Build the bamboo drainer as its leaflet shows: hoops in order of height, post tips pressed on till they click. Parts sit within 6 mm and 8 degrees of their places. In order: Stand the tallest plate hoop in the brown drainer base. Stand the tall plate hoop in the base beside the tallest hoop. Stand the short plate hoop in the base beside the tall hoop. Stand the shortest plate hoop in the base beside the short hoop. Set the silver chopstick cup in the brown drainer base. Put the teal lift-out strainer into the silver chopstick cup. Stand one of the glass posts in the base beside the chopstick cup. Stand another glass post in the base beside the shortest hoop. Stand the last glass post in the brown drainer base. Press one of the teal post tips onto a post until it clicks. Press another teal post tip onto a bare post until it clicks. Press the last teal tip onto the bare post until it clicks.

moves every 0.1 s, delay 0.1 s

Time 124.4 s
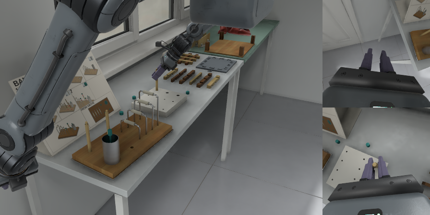C528 R491649610437577498497499600015e596550618 L409630401461577551580500560025e480514359

hold
R500488500
R500475500
R500469499
R499467495
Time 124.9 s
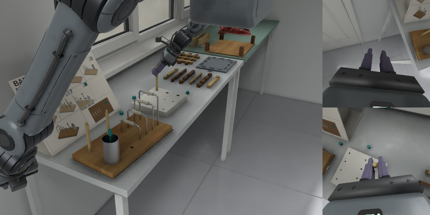C528 R491641610437577498497499600015e597546619 L409630401461577551580500560025e480514359

R498467483500499500500
R497469471500497500500
R503480459500496500500
R510491451499496500500
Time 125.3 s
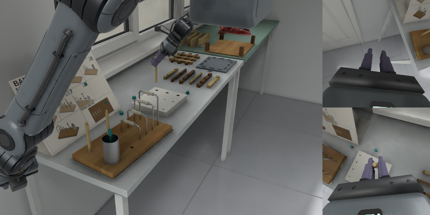C528 R490627600437577497494499600015e600539621 L409630401461577551580500560025e480514359

R517499448499497500500
R519502448500497500500
R519503449500496500500
R520504449500496500500
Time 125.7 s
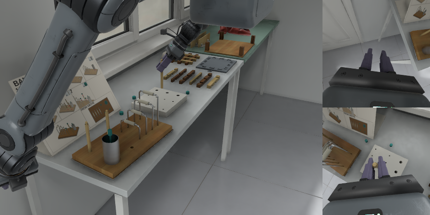C528 R498627577437578493489499599015e602540620 L409630401461577551580500560025e480514359

R520504448500496500500
R518504448500496500500
R512504447500496500500
R506503446500496500500
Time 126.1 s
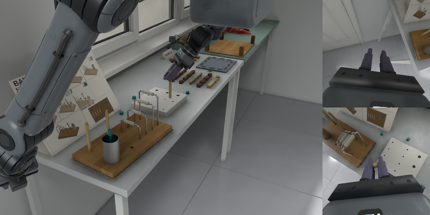C528 R507629555438578489482499598015e604549615 L409630401461577551580500560025e480514359

R499503445500496501500e495543472
R492504446500496501500
R484504449500496500500
R478504450500496500500
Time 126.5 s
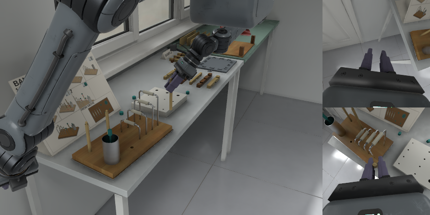C528 R505630530438577485476500597015e603568602 L409630401461577551580500560025e480514359

R473503452500496500500e467539465
R471503453500496500500e452530476
R470502454500496500500e441521483
R470503455500496500500e439515485
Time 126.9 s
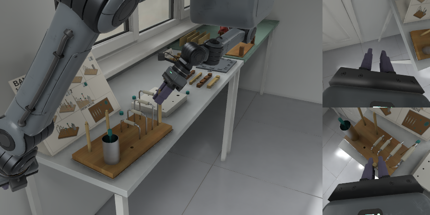C528 R494632509439577482470499596015e588585587 L409630401461577551580500560025e480514359

R469505457500496500500e442510484
R466506461499496500500e448505482
R462509469499496499500e463504478
R462513479500497499500e479506474
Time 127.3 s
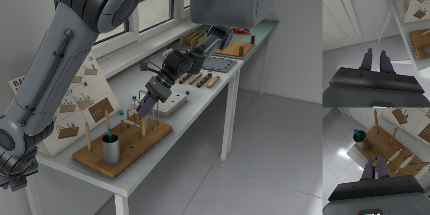C528 R479634490440577478465499594015e561590579 L409630401461577551580500560025e480514359

R475517489500498500500
R489518496499499500500
R497512500
hold
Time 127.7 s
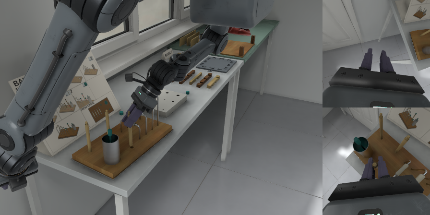C528 R469642485441577477463499593015e555591571 L409630401461577551580500560025e480514359

hold
hold
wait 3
R501501501
R502502501
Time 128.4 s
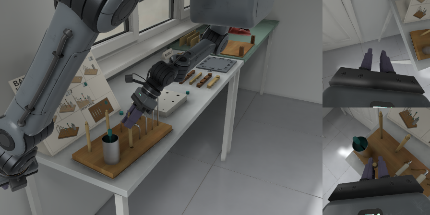C528 R469642485441577477463500593015e555591571 L409630401461577551580500560025e480514359

R502504500
R501505500
R501504500
R500504500
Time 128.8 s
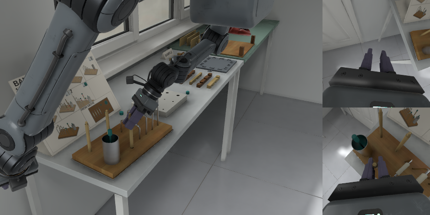C528 R470643485441577477463500593015e555591571 L409630401461577551580500560025e480514359

R500505500
R500505499
R500505499
R500505500
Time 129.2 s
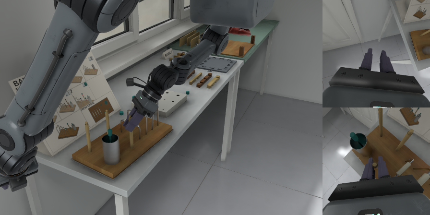C528 R470645485441577477463500593015e555592570 L409630401461577551580500560025e480514359

R500505501
R501505500
R501503500
R500501500
